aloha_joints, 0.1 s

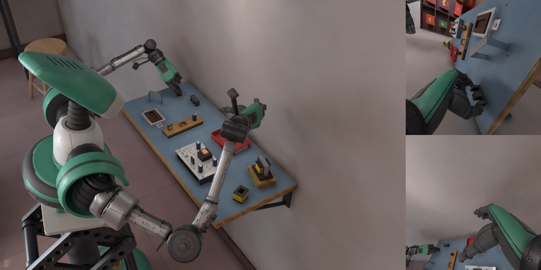R joints 69 45 -25 106 -96 64 -110, 558 -89 336, -2 92 -39, 100 1 -3, 96, tips 15 -12 123, 21 106 124, 4 106 125, -13 107 122, -28 104 102. L joints 37 67 -10 65 108 -85 -121, 525 516 29, 52 0 -86, 3 100 2, 32, tips 16 -14 124, 15 -78 125, 6 -44 63, -10 -41 56, -22 -41 51. Torso joints 204. Base. Camera 52 -1153 1205, 26 72 -64, 94 -35 -1
[0.650, 1.172, -0.182, 1.136, 1.888, -1.485, -2.107, 0.33, 0.016, -0.014, 0.124, 0.015, -0.078, 0.125, 0.006, -0.044, 0.063, -0.010, -0.041, 0.056, -0.022, -0.041, 0.051, 1.203, 0.777, -0.443, 1.849, -1.669, 1.115, -1.924, 1.00, 0.015, -0.012, 0.123, 0.021, 0.106, 0.124, 0.004, 0.106, 0.125, -0.013, 0.107, 0.122, -0.028, 0.104, 0.102, 0.204, 0.000, 0.000, 0.000]

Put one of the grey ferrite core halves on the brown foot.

[0.644, 1.176, -0.178, 1.143, 1.892, -1.484, -2.103, 0.18, 0.017, -0.036, 0.120, 0.017, -0.057, 0.121, 0.006, -0.045, 0.063, -0.010, -0.043, 0.056, -0.022, -0.042, 0.050, 1.203, 0.778, -0.443, 1.849, -1.669, 1.114, -1.924, 1.00, 0.015, -0.012, 0.123, 0.021, 0.106, 0.124, 0.004, 0.106, 0.125, -0.013, 0.107, 0.122, -0.028, 0.104, 0.102, 0.204, 0.000, 0.000, 0.000]
